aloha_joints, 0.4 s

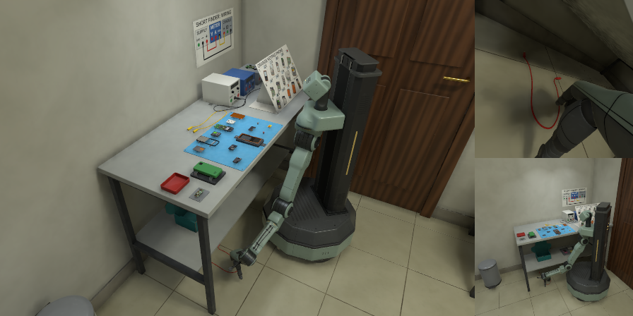R joints -42 25 54 -32 -97 121, 522 237 49, 0 0 -100, 21 -98 0, 82, tips 20 -14 147, 20 121 150, 8 53 90, -14 49 80. Torso joints 21. Base. Camera 706 1368 1668, -14 -80 -59, -98 18 -1
[-0.727, 0.431, 0.940, -0.557, -1.702, 2.110, 0.71, 0.020, -0.014, 0.147, 0.020, 0.121, 0.150, 0.008, 0.053, 0.090, -0.014, 0.049, 0.080, 0.021, 0.000, 0.000, 0.000]

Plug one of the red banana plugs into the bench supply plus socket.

[-0.726, 0.433, 0.932, -0.558, -1.693, 2.109, 0.61, 0.019, -0.004, 0.148, 0.019, 0.112, 0.150, 0.008, 0.053, 0.090, -0.014, 0.049, 0.080, 0.021, 0.000, 0.000, 0.000]
